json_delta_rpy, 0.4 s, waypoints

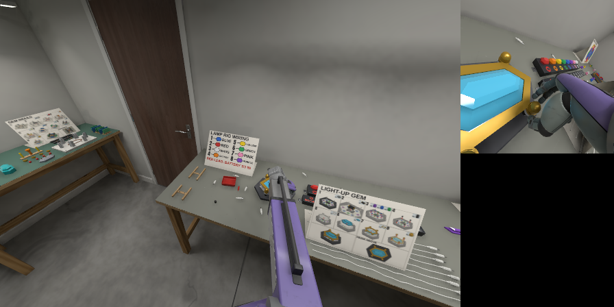R 611 -328 939, -1 1 -100, 3 -100 -1, 34, tips 13 24 121, 25 73 123, 5 73 122, -8 29 71, -17 30 63. Base. Camera 42 152 1703, 80 -17 -57, -21 -98 0

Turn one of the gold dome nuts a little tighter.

{"arm": {"position": {"x": -0.4, "y": 0.2, "z": 1.5}, "rotation": {"roll": -0.6, "pitch": -0.3, "yaw": 36.9}, "grip": 0.33, "thumb": {"thumb_x": 1.8, "thumb_y": 0.6, "thumb_z": 1.1}, "index": {"index_x": -1.0, "index_y": -2.0, "index_z": 0.0}, "middle": {"middle_x": 1.0, "middle_y": -2.0, "middle_z": 0.0}, "ring": {"ring_x": -1.0, "ring_y": 2.4, "ring_z": 6.7}, "little": {"little_x": -0.3, "little_y": 2.0, "little_z": 4.8}}, "base": {"forward": -0.1, "left": 0.2, "turn_left": 0.0}}
